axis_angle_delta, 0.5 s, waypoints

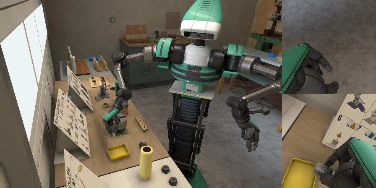R 475 -356 140, 10 22 -97, 58 -80 -12, 4, tips 17 32 124, 17 58 126, 6 45 63, -10 43 56, -22 42 51. L 461 326 243, 44 17 -88, 77 -57 28, 13, tips 15 -27 124, 15 -66 125, 7 -44 74, -10 -40 66, -22 -39 60. Base. Camera 1266 99 832, -84 -31 -45, -36 93 3

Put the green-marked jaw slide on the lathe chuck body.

right position: -2.5 0.0 -0.6; rotation: 0.01 0.01 -1.00 37.4; gripper: 0.0; thumb: 0.1 1.4 -0.5; index: 0.2 -1.5 -0.6; middle: 0.0 0.0 0.0; ring: 0.0 0.0 0.0; little: 0.0 0.0 0.0
left position: 0.0 0.0 0.0; gripper: 1.3; thumb: 0.0 0.0 0.0; index: 0.0 0.0 0.0; middle: 0.0 0.1 -0.1; ring: 0.0 0.0 0.0; little: 0.0 0.0 0.0
base: 0.0 0.0 0.0
